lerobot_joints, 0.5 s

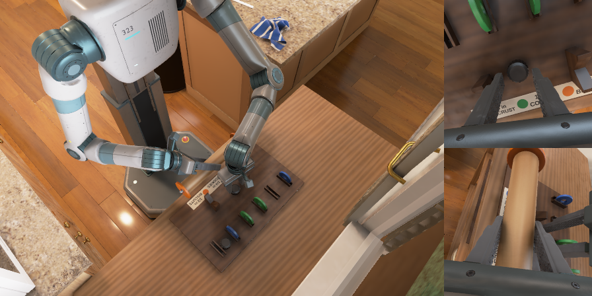R joints -10 13 -17 128 -140 74 -75, 416 -29 115, 35 68 -65, 88 0 47, 49. L joints 46 11 -71 92 -133 98 60, 522 -15 63, -1 1 -100, -18 -98 -1, 48. Torso joints 899. Base. Camera 839 -405 1248, -34 35 -87, 72 70 -1
{"right_j1.pos": -10.1, "right_j2.pos": 12.8, "right_j3.pos": -17.2, "right_j4.pos": 128.2, "right_j5.pos": -140.2, "right_j6.pos": 74.5, "right_j7.pos": -75.4, "right_grip.pos": 38, "left_j1.pos": 45.7, "left_j2.pos": 11.1, "left_j3.pos": -71.1, "left_j4.pos": 91.6, "left_j5.pos": -133.4, "left_j6.pos": 97.6, "left_j7.pos": 59.9, "left_grip.pos": 37, "t1.pos": 899.4, "forward.pos": 0.0, "left.pos": 0.0, "turn_left.pos": 0.0}

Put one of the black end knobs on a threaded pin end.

{"right_j1.pos": -10.1, "right_j2.pos": 12.8, "right_j3.pos": -17.1, "right_j4.pos": 128.4, "right_j5.pos": -140.1, "right_j6.pos": 74.4, "right_j7.pos": -75.4, "right_grip.pos": 30, "left_j1.pos": 43.9, "left_j2.pos": 10.9, "left_j3.pos": -72.5, "left_j4.pos": 87.7, "left_j5.pos": -135.4, "left_j6.pos": 93.4, "left_j7.pos": 58.1, "left_grip.pos": 37, "t1.pos": 899.6, "forward.pos": -0.1, "left.pos": 0.1, "turn_left.pos": 0.0}
